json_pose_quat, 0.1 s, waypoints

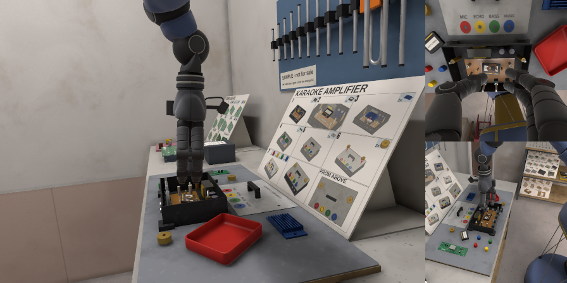R 624 -81 101, -10 3 -99, -35 -94 1, 34, tips 0 -29 177, 15 28 179, -15 27 178. Base. Camera 419 -614 252, 45 88 -16, 88 -46 -7
{"arm": {"position": [0.624, -0.081, 0.101], "rotation": [0.005, -0.983, 0.176, 0.053], "gripper": 0.034, "thumb": [0.000, -0.029, 0.177], "index": [0.015, 0.028, 0.179], "middle": [-0.015, 0.027, 0.178]}, "base": [0.000, 0.000, 0.000]}

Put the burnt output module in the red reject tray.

{"arm": {"position": [0.628, -0.071, 0.085], "rotation": [0.006, -0.980, 0.176, 0.093], "gripper": 0.035, "thumb": [0.000, -0.030, 0.177], "middle": [-0.015, 0.028, 0.178]}}
